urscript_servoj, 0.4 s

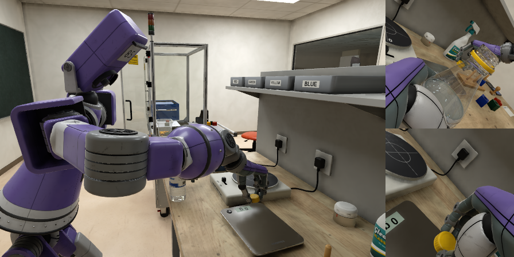R joints 120 66 -104 109 -122 45 -142, 566 -260 115, 18 -6 -98, 94 31 15, 23, tips 16 28 124, 25 66 125, 7 65 125, -10 43 56. L joints 20 14 -15 130 63 -60 42, 365 -51 115, -22 -94 -26, -97 23 0, 96, tips 15 12 123, 21 -103 125, 4 -106 125, -13 -107 122. Torso joints 457. Camera 246 -822 459, 22 95 -21, 97 -23 0
servoj([2.0924, 1.1557, -1.8205, 1.9036, -2.1310, 0.7791, -2.4743]) # right
rq_move(195) # right
set_thumb([0.016, 0.028, 0.124]) # right
set_index([0.025, 0.066, 0.125]) # right
set_middle([0.007, 0.065, 0.125]) # right
set_ring([-0.010, 0.043, 0.056]) # right
servoj([0.3539, 0.2359, -0.2629, 2.2769, 1.0912, -1.0438, 0.7302]) # left
rq_move(0) # left
set_thumb([0.015, 0.012, 0.123]) # left
set_index([0.021, -0.103, 0.125]) # left
set_middle([0.004, -0.106, 0.125]) # left
set_ring([-0.013, -0.107, 0.122]) # left
set_torso([0.457])

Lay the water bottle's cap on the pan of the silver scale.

servoj([1.9615, 1.0549, -1.8319, 1.7188, -2.1112, 0.7715, -2.3458]) # right
rq_move(235) # right
set_thumb([0.018, 0.055, 0.114]) # right
set_index([0.022, 0.051, 0.120]) # right
set_middle([0.005, 0.053, 0.119]) # right
servoj([0.3500, 0.2363, -0.2629, 2.2754, 1.0927, -1.0409, 0.7268]) # left
set_index([0.021, -0.107, 0.123]) # left
set_middle([0.004, -0.107, 0.125]) # left
set_ring([-0.013, -0.106, 0.121]) # left
